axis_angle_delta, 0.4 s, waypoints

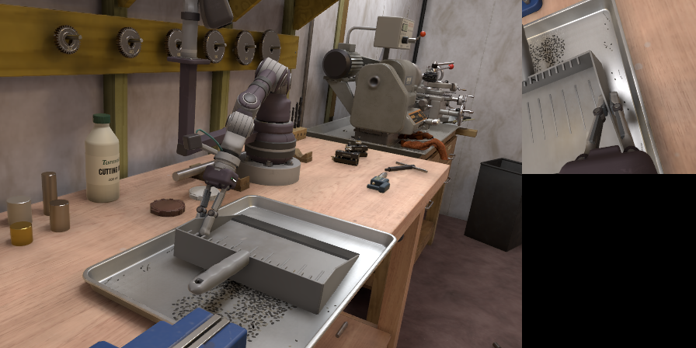R 129 -442 41, 3 -54 -84, -100 0 -4, 4. Camera 554 -998 353, -48 83 -29, 85 52 8

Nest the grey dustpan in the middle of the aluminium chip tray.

position: 0.0 0.0 -0.9; rotation: 0.20 -0.98 -0.07 1.0; gripper: 0.0
